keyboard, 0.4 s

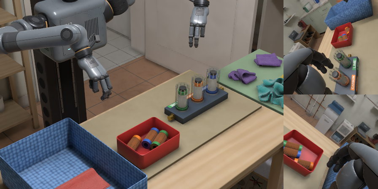R -157 912 1441, 0 100 0, 65 0 -76, 48, tips 17 14 124, 26 79 125, 6 79 125, -13 40 66. L 218 882 1808, 0 100 0, 17 0 99, 75, tips 17 -1 124, 28 -92 125, 6 -93 125, -13 -40 66. Base. Camera 1990, 0 54 84, 100 1 0

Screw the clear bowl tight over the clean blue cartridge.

esc
